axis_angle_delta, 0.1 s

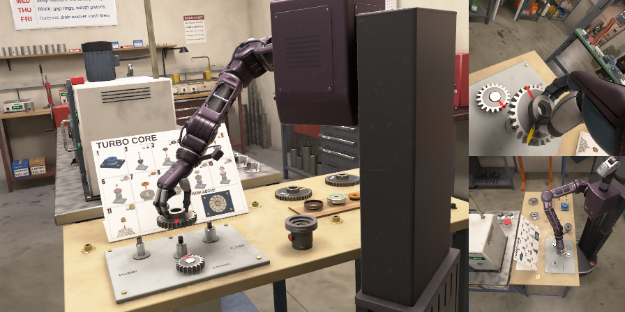R 406 86 129, 0 0 -100, 31 95 0, 36, tips 12 16 104, 20 64 105, 5 64 105, -8 35 47, -18 35 42. Base. Camera -336 753 475, 62 -75 -22, -78 -62 -8

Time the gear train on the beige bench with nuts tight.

position: -0.1 0.0 -1.5; rotation: 0.01 0.01 1.00 9.0; gripper: 2.1; thumb: 0.4 3.8 -1.6; index: -0.2 -2.1 -0.5; middle: 0.0 -1.9 -0.7; ring: 0.0 -0.1 0.1; little: 0.0 0.0 0.0
base: 0.0 0.0 0.0
